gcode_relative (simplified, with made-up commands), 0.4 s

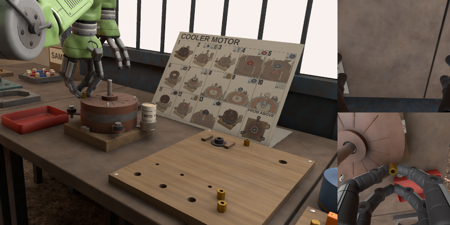R 306 87 101, -2 17 -98, -99 -10 1, 7, tips 18 -12 146, 18 11 146, -18 6 145, -18 -5 145. L 483 328 125, 0 0 -100, -31 95 0, 126, tips 19 86 139, 18 -86 139, -18 -86 139, -18 87 139. Base. Camera 40 -710 307, 54 78 -30, 83 -55 6

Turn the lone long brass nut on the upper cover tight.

T1 G91 G1 X12.9 Y-4.8 Z-0.1 A-0.3 B0.1 C-47.6 S0.0
